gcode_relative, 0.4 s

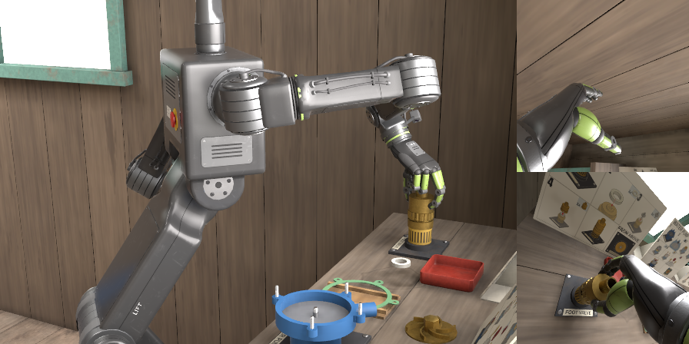R 479 -98 122, 1 1 -100, 44 -90 0, 49, tips 15 15 124, 24 78 125, 6 79 125, -10 40 63, -21 39 58. L 299 482 265, 81 -58 11, -59 -77 25, 96, tips 15 12 123, 21 -106 124, 4 -106 125, -13 -107 122, -28 -104 102. Base. Camera -317 -1534 641, 26 93 -27, 96 -28 -2

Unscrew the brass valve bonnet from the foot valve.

T1 G91 G1 X-1.0 Y-0.4 Z0.8 A-0.3 B-0.2 C46.5 S33.5
T1 M100 (thumb) -1.8 -6.4 3.0
T1 M100 (index) -0.3 2.3 0.9
T1 M100 (middle) -0.7 1.6 1.7
T1 M100 (ring) 0.1 -0.1 -4.2
T1 M100 (little) -0.6 0.8 -2.7
T2 G91 G1 X0.1 Y-0.4 Z0.2
